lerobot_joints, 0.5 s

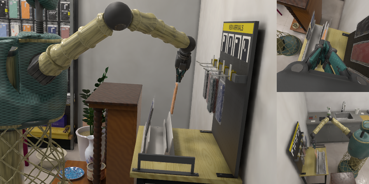R joints 137 41 36 92 -28 -56 129, 808 -230 417, 8 50 -86, 94 -34 -10, 1. Torso joints 740. Base. Camera 96 -1779 717, 28 93 -23, 96 -28 5
{"j1.pos": 136.7, "j2.pos": 41.2, "j3.pos": 36.5, "j4.pos": 92.4, "j5.pos": -28.0, "j6.pos": -56.4, "j7.pos": 129.0, "grip.pos": 1, "t1.pos": 740.3, "forward.pos": 0.0, "left.pos": 0.0, "turn_left.pos": 0.0}

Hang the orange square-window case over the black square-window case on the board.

{"j1.pos": 132.6, "j2.pos": 31.7, "j3.pos": 41.0, "j4.pos": 78.5, "j5.pos": -25.5, "j6.pos": -58.8, "j7.pos": 128.3, "grip.pos": 0, "t1.pos": 740.1, "forward.pos": 0.1, "left.pos": 0.0, "turn_left.pos": 0.0}
